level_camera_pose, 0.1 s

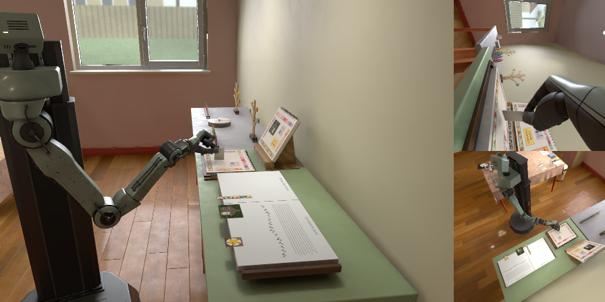R -50 507 1431, 81 48 34, -3 -55 84, 0, tips 19 49 148, 22 64 150, 8 54 75, -14 52 68. Base. Camera 559, 0 34 94, 100 -1 0
R488627608581548534497445584000t500500500i500500500m500500500r500500500 B500500500

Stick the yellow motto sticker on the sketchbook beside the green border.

R488630607581548533497447585000t503509497i501493497m500500501
